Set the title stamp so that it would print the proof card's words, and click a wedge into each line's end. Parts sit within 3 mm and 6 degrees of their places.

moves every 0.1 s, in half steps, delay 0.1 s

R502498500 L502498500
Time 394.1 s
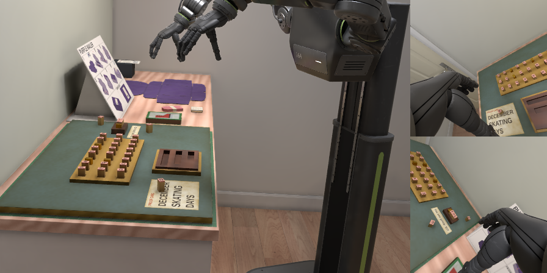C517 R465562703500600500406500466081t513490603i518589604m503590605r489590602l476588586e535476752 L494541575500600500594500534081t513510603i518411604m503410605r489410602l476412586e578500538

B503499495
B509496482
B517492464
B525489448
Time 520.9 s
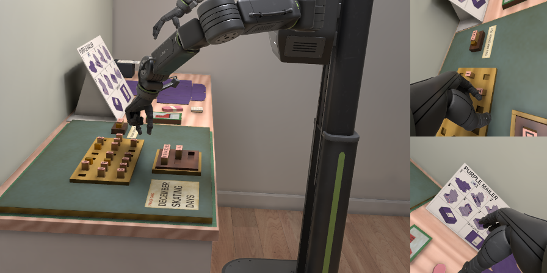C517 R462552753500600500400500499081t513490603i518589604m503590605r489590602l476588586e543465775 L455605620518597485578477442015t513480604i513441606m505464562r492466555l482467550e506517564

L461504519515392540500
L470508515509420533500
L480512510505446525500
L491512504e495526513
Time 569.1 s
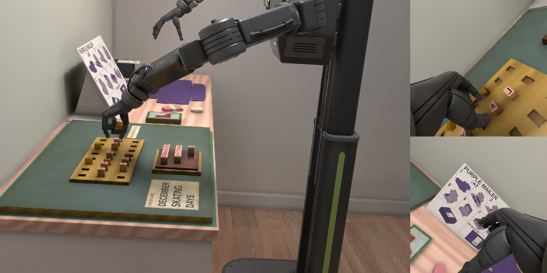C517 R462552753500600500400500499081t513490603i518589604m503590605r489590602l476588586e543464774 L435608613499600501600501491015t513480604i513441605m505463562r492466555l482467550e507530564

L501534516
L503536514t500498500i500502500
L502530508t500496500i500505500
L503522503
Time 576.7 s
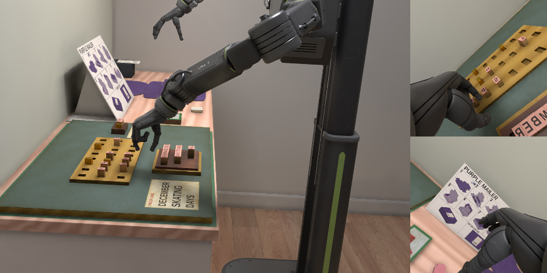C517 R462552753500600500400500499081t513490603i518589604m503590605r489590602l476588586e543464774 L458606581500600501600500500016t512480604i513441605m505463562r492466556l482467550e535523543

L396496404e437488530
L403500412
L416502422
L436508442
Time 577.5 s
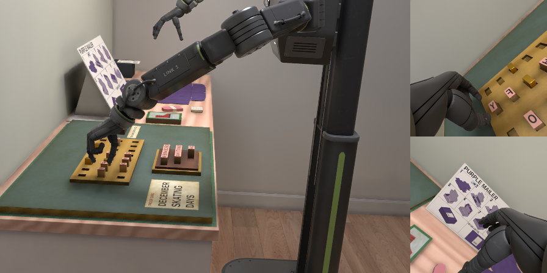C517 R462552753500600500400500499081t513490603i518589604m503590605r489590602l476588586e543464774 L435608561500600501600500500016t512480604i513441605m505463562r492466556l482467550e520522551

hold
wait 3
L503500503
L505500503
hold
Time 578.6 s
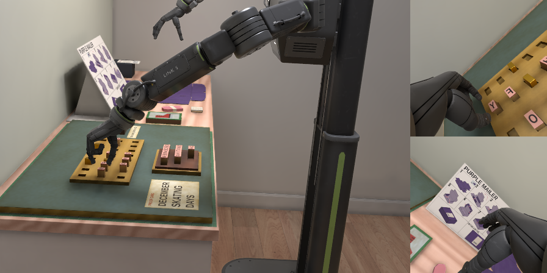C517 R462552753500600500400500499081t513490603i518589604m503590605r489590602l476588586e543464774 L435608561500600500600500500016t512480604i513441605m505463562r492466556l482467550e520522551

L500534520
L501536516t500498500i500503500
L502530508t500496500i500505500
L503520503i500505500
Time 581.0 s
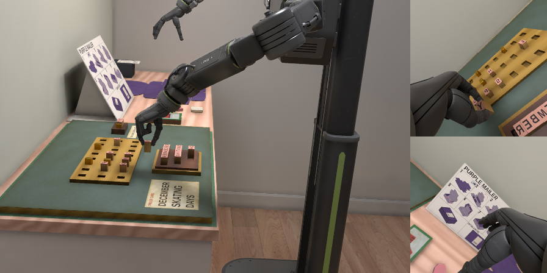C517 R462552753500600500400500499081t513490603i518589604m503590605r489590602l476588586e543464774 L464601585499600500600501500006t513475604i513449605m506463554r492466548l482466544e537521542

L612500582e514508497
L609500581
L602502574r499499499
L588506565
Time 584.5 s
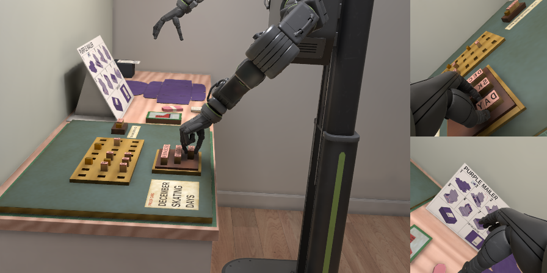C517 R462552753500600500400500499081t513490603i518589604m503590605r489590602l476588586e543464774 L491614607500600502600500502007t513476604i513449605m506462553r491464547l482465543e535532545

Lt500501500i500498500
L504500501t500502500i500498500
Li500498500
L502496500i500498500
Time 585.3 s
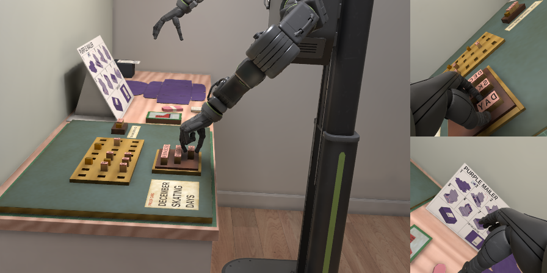C517 R462552753500600500400500499081t513490603i518589604m503590605r489590602l476588586e543464774 L491613607500600502600500502013t514478604i514444606m506462553r491464547l482465543e535531544

L469460488498498500500m500501506r500502505l500501504
L444466479m500500505r500501503
L418476471498496500500l500500501
L400484464500496500500r500500502l500500501
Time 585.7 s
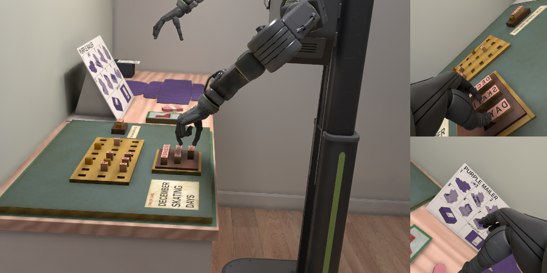C517 R462552753500600500400500499081t513490603i518589604m503590605r489590602l476588586e543464774 L487607606500600501600500503015t513480604i513442606m506463560r491466552l482467547e535527543

L389490460500494500500m499500502l500500501
L383492460500494502500e457488519
L383494460498494502500r500500502l501500501e452488523
L385496459498494502500l501500501e447490528
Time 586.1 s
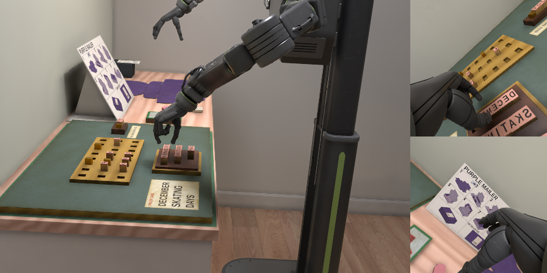C517 R462552753500600500400500499081t513490603i518589604m503590605r489590602l476588586e543464774 L471605600501600501600499505015t513480604i513441606m505463562r491466553l481467548e531525545

L394500461
L407504467498496502500r500500501l500500501
L433510475
L456514485
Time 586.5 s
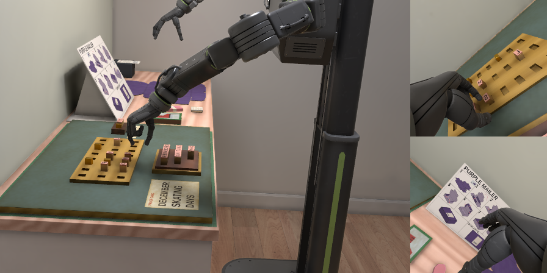C517 R462552753500600500400500499081t513490603i518589604m503590605r489590602l476588586e543464774 L453606594501600501600499508015t513480604i513441606m505463562r491466555l482467549e523524549

L478512492
L491508496
hold
hold
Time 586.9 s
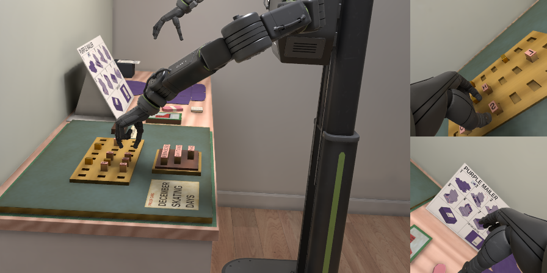C517 R462552753500600500400500499081t513490603i518589604m503590605r489590602l476588586e543464774 L448608592500600500600500508015t513480604i513441606m505463562r491466555l482467549e520525551

hold
L502512508
L499524516
L500536518
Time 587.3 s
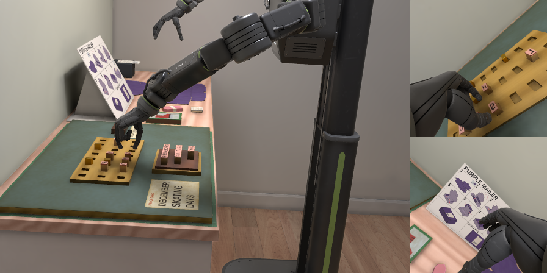C517 R462552753500600500400500499081t513490603i518589604m503590605r489590602l476588586e543464774 L447609593500600500600500508015t513480604i513441606m505463562r491466555l482467549e520526551

L499536515t499497500i500504500
L502530508t499495500i500506500
L503520503i500506500
Lt500495500i500506500
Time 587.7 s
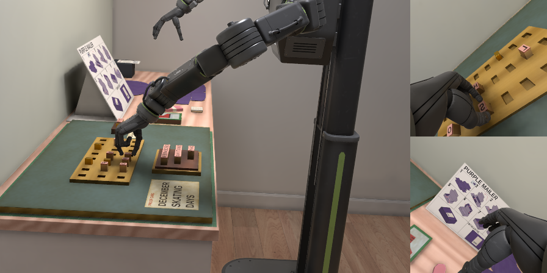C517 R462552753500600500400500499081t513490603i518589604m503590605r489590602l476588586e543464774 L447614595500600500600500508010t512477605i513445606m505463562r491466555l482467549e518529554

Lt500496500i501506500
L502502500t500498499i500504499
Lt501494498i501508497m500500499r500500499
L502498500t501489497i502511496m500500497r500500497l501500498
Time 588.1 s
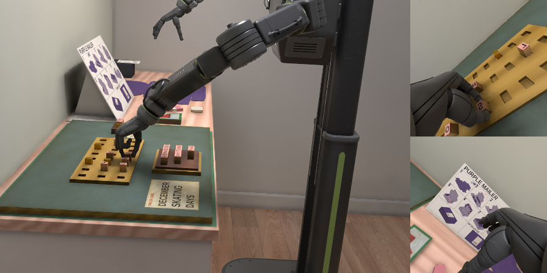C517 R462552753500600500400500499081t513490603i518589604m503590605r489590602l476588586e543464774 L447615595500600500600500508007t512476605i513448606m505463563r491466555l482467549e518530554

L502492500t501488497i502512496
L502478500t501487496i502512496m500500497
L502464500m500500497r500500498l500500498
L504446501500504498500r500500498e504466489
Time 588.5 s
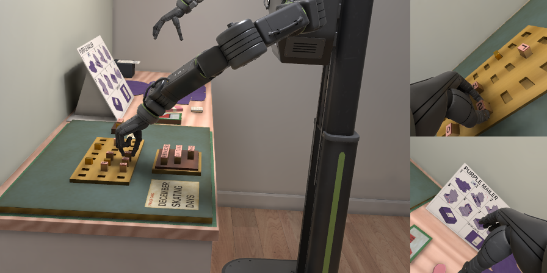C517 R462552753500600500400500499081t513490603i518589604m503590605r489590602l476588586e543464774 L447614595500600500600500508006t512475604i513449605m505463559r491466553l482467547e518529554

L509434502501514494500t502488497m500500497r500500498l500500498
L519438504499540486500
L530452506497566476500m500500498r500500498l501499498
L543470509493596467500m500500498
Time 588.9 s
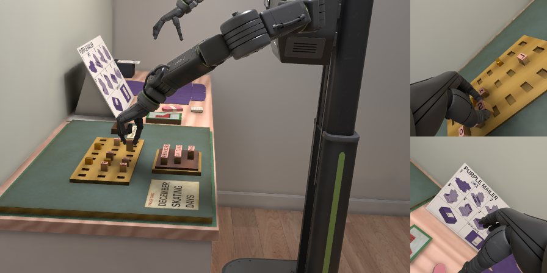C517 R462552753500600500400500499081t513490603i518589604m503590605r489590602l476588586e543464774 L449605595504600499600496498006t513475604i513449605m505463556r492466551l482467545e520524551

L552480511488616464500
L556488515482630465500m500500498r500499498l500499499e480472512
L561492518479636470500e481492514
L565496519481638478500e481500514
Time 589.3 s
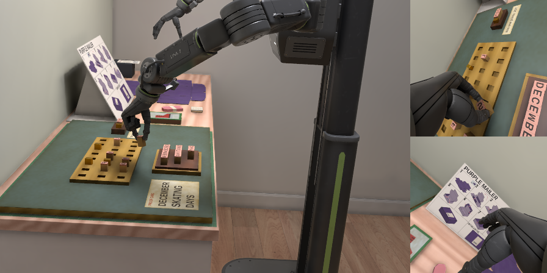C517 R462552753500600500400500499081t513490603i518589604m503590605r489590602l476588586e543464774 L457602596518597484579476444006t513475604i513449605m505463554r492466548l482465544e519516551

L570498520482640483500e486504511
L573498517488640490500e493504506
L575498515493642495500e500506500
L574500511502642498500e503504497
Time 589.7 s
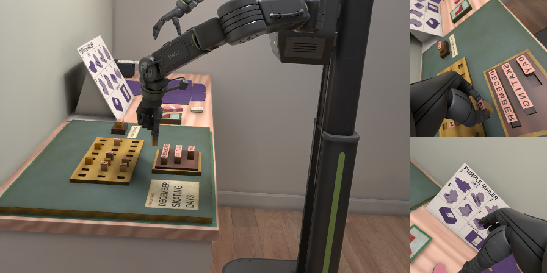C517 R462552753500600500400500499081t513490603i518589604m503590605r489590602l476588586e543464774 L467601598506593465520464409006t513475604i513449605m505463553r492465548l482465543e517516552

Re499506504 L573500509509640496500
L573500505518640490500
L570498503523640483500
L569500506525640474500e479510517
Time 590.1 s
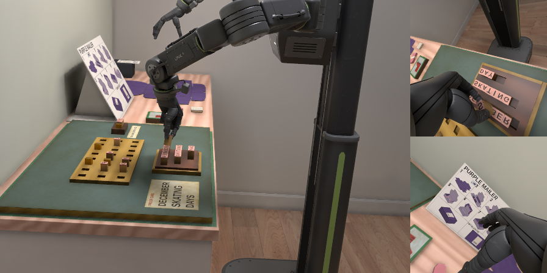C517 R462552753500600500400500499081t513490603i518589604m503590605r489590602l476588586e543465775 L477601600484595473451468419006t513475604i513449605m505463553r492465548l482465543e518516551

L565500507525638466500e462504531
L557502506521626463500e448500544
L548504506514610462500e436490557
L536508505508582470500e444488553
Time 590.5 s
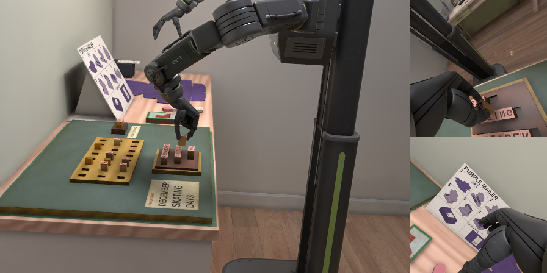C517 R462552753500600500400500499081t513490603i518589604m503590605r489590602l476588586e544465775 L486602601488599496406488469006t513475604i513449605m505463553r492465548l482465543e515517554

L525516503504554479500e453490547
L515528501500530490500e467498536
L508538498499514496500e474506530
L504540499
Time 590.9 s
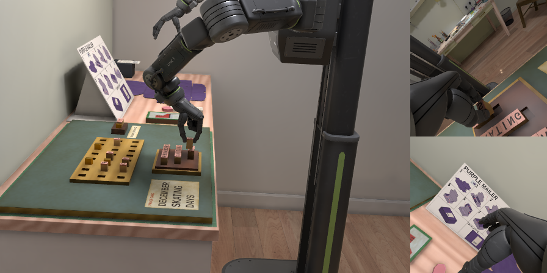C517 R462552753500600500400500499081t513490603i518589604m503590605r489590602l476588586e544465775 L490605602499600500400499499006t513475604i513449605m505463553r492465548l482465543e507516562

L502534500
L502522500500500500500
hold
hold
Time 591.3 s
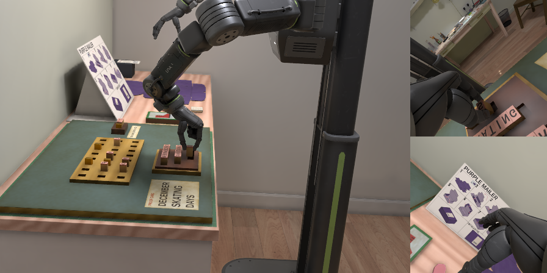C517 R462552753500600500400500499081t513490603i518589604m503590605r489590602l476588586e543465775 L490610602500600500400500500006t513475604i513449605m505463553r492465548l482465543e505518564

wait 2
L504500501
L507502503500498500500
L507504505500496500500
L509508504
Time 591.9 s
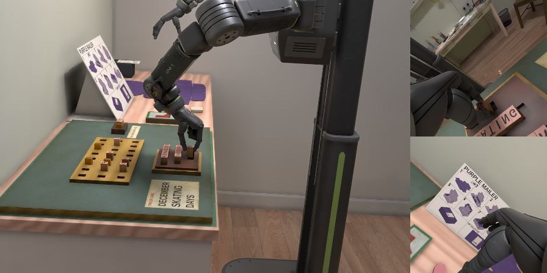C517 R462552753500600500400500499081t513490603i518589604m503590605r489590602l476588586e543465775 L491610602500600500400500500006t513475604i513449605m505463553r492465548l482465543e505518565

L507512503
L505514503
L502514502
L501514504
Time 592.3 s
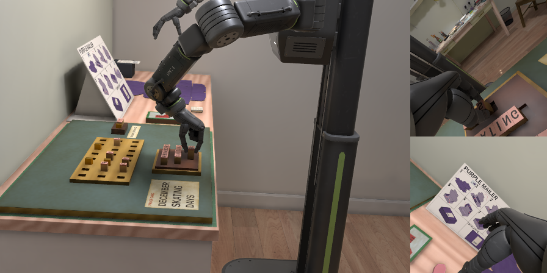C517 R462552753500600500400500499081t513490603i518589604m503590605r489590602l476588586e543465775 L492612603500600500400500498006t513475604i513449605m505463553r492465548l482465543e505519565

L501512504500500502500
hold
hold
hold
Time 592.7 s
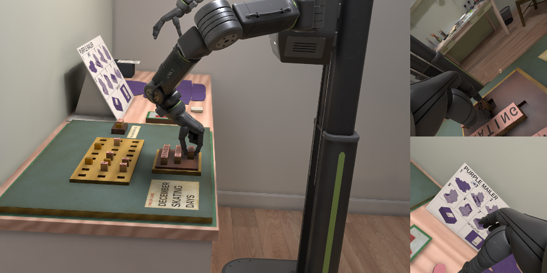C517 R462552753500600500400500499081t513490603i518589604m503590605r489590602l476588586e543465775 L491614603499600500400499498006t513475604i513449605m505463553r492465548l482465543e504521566

hold
L502500500t500493498i501507498
Lt500499500i500501500
Lt500501500i500499500
Lt500501500i500498500
L500500500t500502500i500498500
Lt500503500i500498500
hold
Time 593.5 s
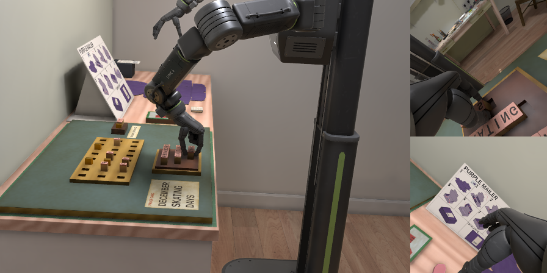C517 R462552753500600500400500499081t513490603i518589604m503590605r489590602l476588586e543465775 L491614603499600500400499498010t513477605i513447606m505463553r492465548l482465543e504521566

L502496500t500500499i499498500m500500502r500500502l500500501
L502486500
L502476500t500501500i500497500
L500466498500494502500t500502501i500497500m500501503r500501502l500501503
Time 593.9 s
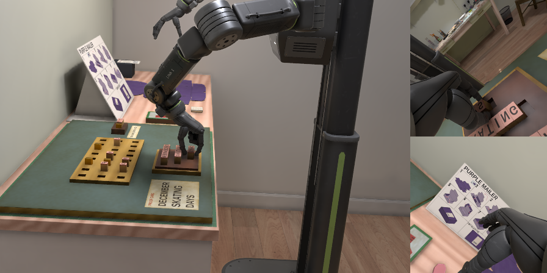C517 R462552753500600500400500499081t513490603i518589604m503590605r489590602l476588586e543465775 L491614604499600500400499498012t513478604i512444606m505463555r492465549l482465544e504521566

L493460495499486506500m500501504r500502503
L479462490497462515500t500501500l501502503e521472473
L464468485495436524500m500501503r500500502l501501503e534472460
L449478480490408531500m500500502r500500502l500501502e545488453
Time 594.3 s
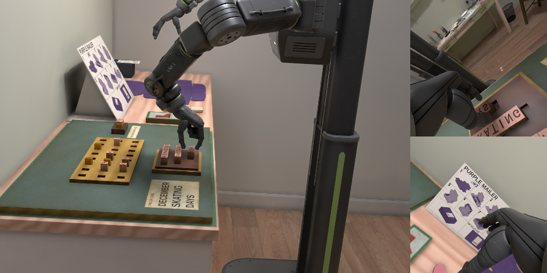C517 R462552753500600500400500499081t513490603i518589604m503590605r489590602l476588586e543465775 L490608603496600500400496492015t513480605i513441606m505464558r492467552l482466547e507517563

L436486477485388534500m500500502e556508447
L427492473480374533500r500500501l500500501
L420496472478368529500m500499502r500499501
L416496471478366521500
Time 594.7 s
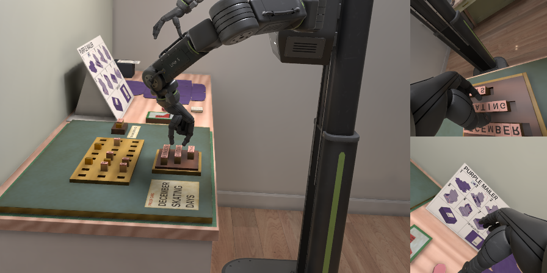C517 R462552753500600500400500499081t513490603i518589604m503590605r489590602l476588586e543465775 L480606600483598486420478444015t513480604i513441606m505464561r492467554l482467549e514516555

L414498471481366514500r500499501e491494506
L412498472485366507500
L412498470493366504500
L411498468503366503500
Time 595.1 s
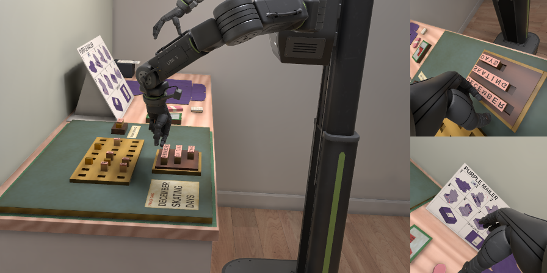C517 R462552753500600500400500499081t513490603i518589604m503590605r489590602l476588586e544465775 L468605594492593465478464409015t513480604i513441606m505464562r492466555l482467550e515516554

L412498464511364504500e488500511
L412498462519364510500e498510502
L414498461522366518500e503508497
L416498461524366528500e514516489
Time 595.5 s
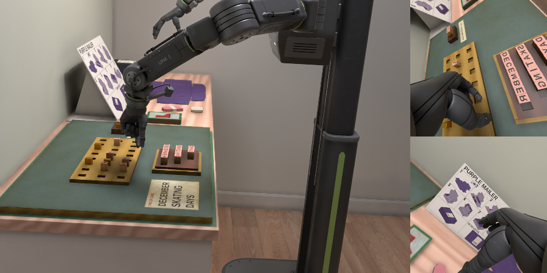C517 R462552753500600500400500499081t513490603i518589604m503590605r489590602l476588586e544465775 L454605590515595471545467417015t513480604i513441606m505463562r492466555l482467550e513516556

L420498462524368534500e514516489
L429500466519378539500e512522491
L441506472514396538500e507534496
L455514483509424533500e504538501
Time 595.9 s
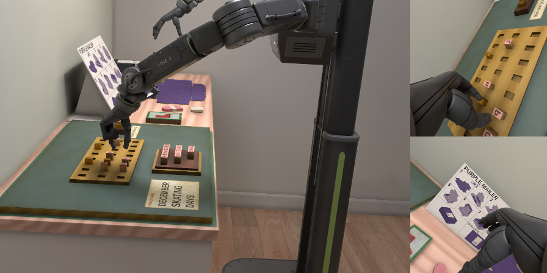C517 R462552753500600500400500499081t513490603i518589604m503590605r489590602l476588586e543465775 L442605584514599494592485465015t513480604i513441606m505463562r492466555l482467550e515518554

L471520490505450523500
L485516495503472514500
L494510499
L498504500
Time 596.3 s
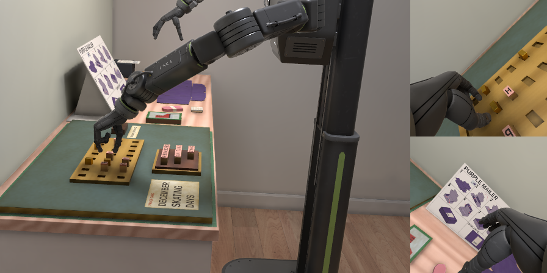C517 R462552753500600500400500499081t513490603i518589604m503590605r489590602l476588586e543465775 L435608582501600501600499498015t513480604i513441606m505463562r492466555l482467550e516523554

hold
hold
hold
L502514508498496500500
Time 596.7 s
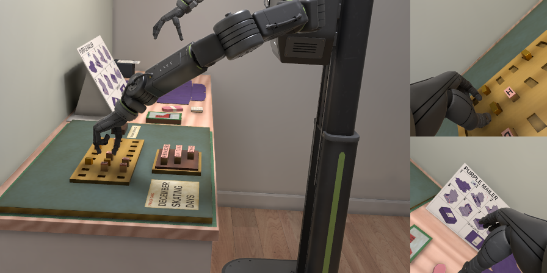C517 R462552753500600500400500499081t513490603i518589604m503590605r489590602l476588586e544465775 L435609582500600501600500500015t513480604i513441606m505463562r492466555l482467550e516524554

L501530514498492500500
L501540516
L501542514t500497500i500505499
L502532508t500495500i500507499
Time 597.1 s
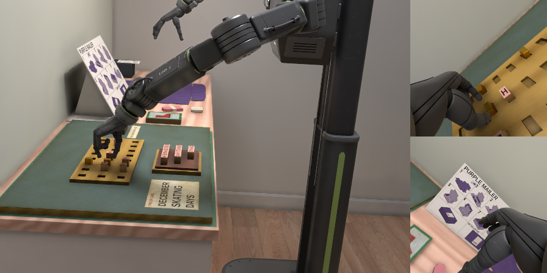C517 R462552753500600500400500499081t513490603i518589604m503590605r489590602l476588586e543465775 L435613584500600500600500503015t513480604i513441606m505463562r492466555l482467550e515527556

L503522503
Lt500496500i500505500
Lt500496500i500504500
Lt500498499i500503499
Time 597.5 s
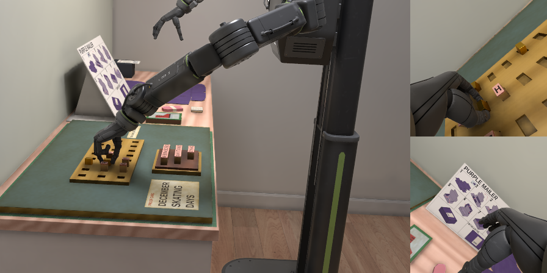C517 R462552753500600500400500499081t513490603i518589604m503590605r489590602l476588586e544465775 L435617584500600500600500504008t513476605i513447606m505463562r492466555l482467550e514530557

Lt501493498i501507498m500500498r500500498l500500499
L502498500t501489496i502511496m500500497l500500498
L502492500r500500497l501500498
L502480500t501489497i502511496m500500497l501500498
L502464502r500500498l501500498
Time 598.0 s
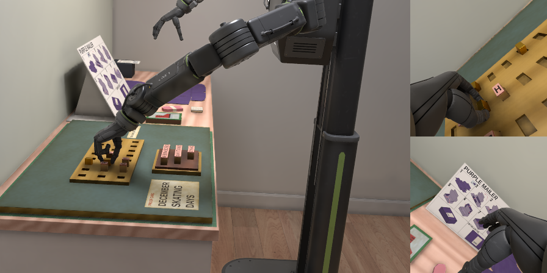C517 R462552753500600500400500499081t513490603i518589604m503590605r489590602l476588586e543465775 L435616584500600500600500504006t513474604i513449605m505463559r492466553l482467548e514530557

L508444500m500500497r500500498l500500498
L516432501e519460475
L541438499t501488497m500500497r500500498l500500498e532464467
L567452498500502500500e552470456
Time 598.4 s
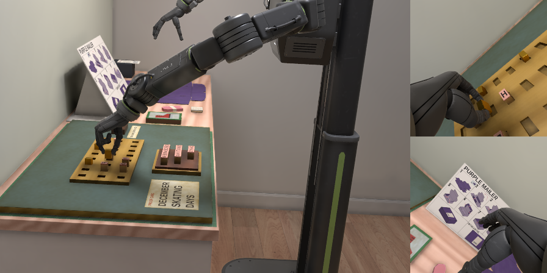C517 R462552753500600500400500499081t513490603i518589604m503590605r489590602l476588586e544465775 L436608584500600500600500504006t513475604i513449605m505463556r492466551l482467546e516526555

L598470498m500500498r500500498l500499498e571478448
L618482497502504500500
L631490499m500499498r499499498
L635496498502504500500
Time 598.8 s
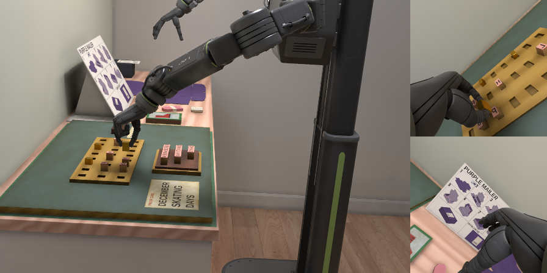C517 R462552753500600500400500499081t513490603i518589604m503590605r489590602l476588586e543465775 L450603584499600500600501502006t513474604i513449605m505463554r492466548l482466544e525522547

L624502498
L610506499500504500500
L582510499
L555516500500502498500
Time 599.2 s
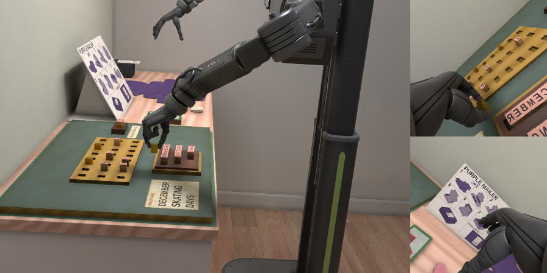C517 R463552753500600500400500499081t513490603i518589604m503590605r489590602l476588586e543465775 L468604583499600500600501501006t513474604i513449605m505462553r491465548l482466543e540522541

L529528500
L515540501
L506540501
L504534499
